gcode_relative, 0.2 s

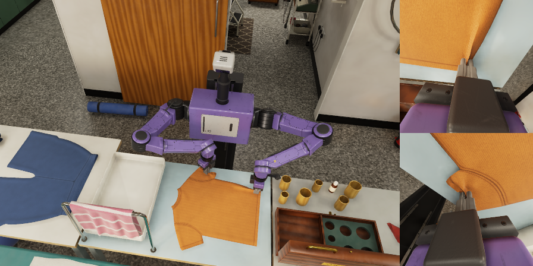R 272 -46 815, 0 0 -100, 82 -58 0, 4. L 358 234 814, 1 0 -100, -100 6 -1, 4. Base. Camera 1273 44 2215, -67 -9 -73, -14 99 1

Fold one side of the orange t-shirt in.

T1 G91 G1 X2.5 Y0.3 Z7.0 A-2.3 B0.8 C0.0 S3.8
T2 G91 G1 X0.5 Y-0.4 Z2.0 A0.0 B0.0 C0.0 S3.8
